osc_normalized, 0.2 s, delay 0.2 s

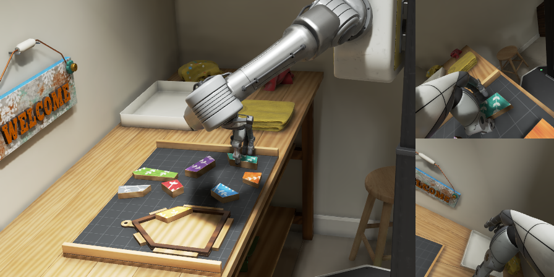R 587 61 500, 0 0 -100, 100 0 0, 104, tips 9 -10 133, 25 112 135, 7 113 135, -11 113 131. L 378 178 44, 0 0 -100, -7 100 0, 51, tips 13 -17 134, 26 -84 135, 7 -84 136, -11 -43 71. Camera -434 1804 890, 46 -80 -40, -88 -47 -6

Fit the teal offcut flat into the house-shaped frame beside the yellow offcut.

[0.000, 0.000, 0.000, 0.000, 0.000, 0.000, -1.00, 0.000, 0.000, 0.000, 0.000, 0.000, 0.000, 0.000, 0.000, 0.000, 0.000, 0.000, 0.000, 0.000, 0.000, 0.000, 0.000, 0.000, 0.000, 0.05, 0.003, -0.012, 0.000, 0.000, 0.012, 0.000, 0.000, 0.013, 0.000, 0.000, 0.000, 0.000]
